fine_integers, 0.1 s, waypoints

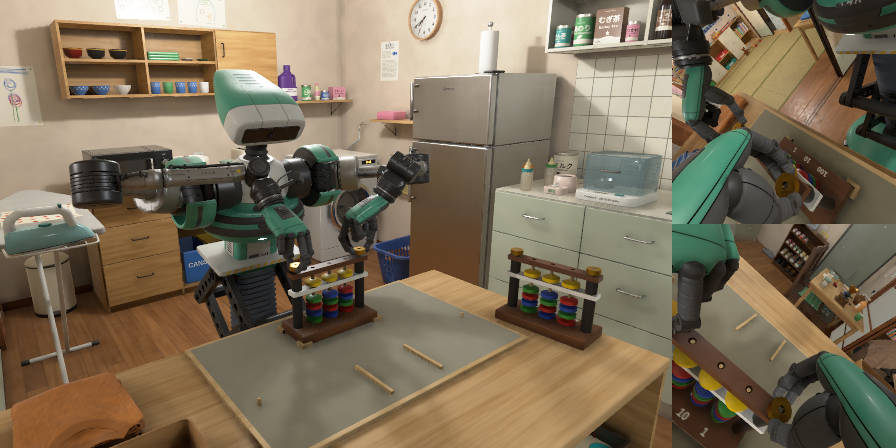R 436 -104 188, -1 1 -100, 99 13 0, 21, tips 15 29 124, 24 65 125, 6 66 126, -10 42 57, -22 41 52. L 436 78 187, 0 0 -100, 39 92 0, 20, tips 17 -30 124, 24 -64 125, 6 -67 125, -9 -41 58, -22 -41 52. Base. Camera 1297 -607 557, -78 56 -27, 59 81 -2
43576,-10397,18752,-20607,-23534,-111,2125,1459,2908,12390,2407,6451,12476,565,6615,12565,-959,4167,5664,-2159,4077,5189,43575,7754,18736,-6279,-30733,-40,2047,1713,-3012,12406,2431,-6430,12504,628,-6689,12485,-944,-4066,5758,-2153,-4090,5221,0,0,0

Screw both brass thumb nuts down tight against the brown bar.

43648,-10375,18799,-28049,-14046,-93,747,1654,4377,11923,2286,5785,12285,632,5604,12138,-964,4194,5597,-2159,4177,5089,43902,7648,18904,-17578,-25970,152,646,1678,-4517,11990,2257,-5668,12334,603,-6020,12267,-950,-4082,5744,-2152,-4185,5043,-12,17,-9
